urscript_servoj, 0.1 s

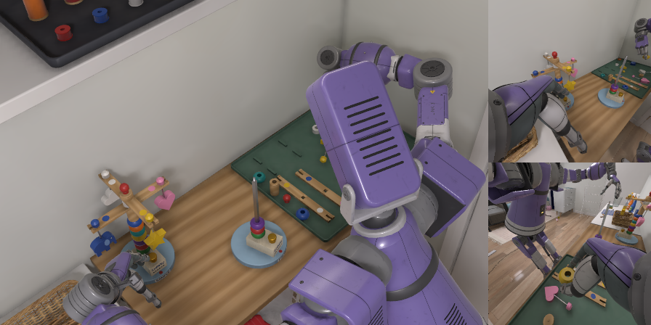R joints 131 69 -117 80 138 -103 -73, 361 -363 191, -50 -4 -87, -7 100 -1, 21, tips 15 22 124, 15 70 126, 7 45 63, -10 43 56. L joints 103 86 -68 98 127 -73 -9, 423 323 268, -25 -43 -87, -87 50 0, 96, tips 15 12 123, 21 -106 124, 4 -106 125, -13 -107 122. Torso joints 458. Base. Camera -219 680 1344, 47 -50 -72, -77 -63 -6
servoj([2.2847, 1.1971, -2.0478, 1.3926, 2.4168, -1.8049, -1.2766]) # right
rq_move(200) # right
set_thumb([0.015, 0.022, 0.124]) # right
set_index([0.015, 0.070, 0.126]) # right
set_middle([0.007, 0.045, 0.063]) # right
set_ring([-0.010, 0.043, 0.056]) # right
servoj([1.8063, 1.4997, -1.1941, 1.7150, 2.2201, -1.2720, -0.1600]) # left
rq_move(0) # left
set_thumb([0.015, 0.012, 0.123]) # left
set_index([0.021, -0.106, 0.124]) # left
set_middle([0.004, -0.106, 0.125]) # left
set_ring([-0.013, -0.107, 0.122]) # left
set_torso([0.458])
set_base([0.000, 0.000, 0.0000])

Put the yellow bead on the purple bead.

servoj([2.3324, 1.2285, -2.0254, 1.5044, 2.4821, -1.6729, -1.0488]) # right
rq_move(242) # right
set_thumb([0.016, 0.034, 0.122]) # right
set_index([0.016, 0.058, 0.123]) # right
set_middle([0.007, 0.044, 0.063]) # right
servoj([1.8076, 1.4998, -1.1930, 1.7151, 2.2198, -1.2729, -0.1588]) # left
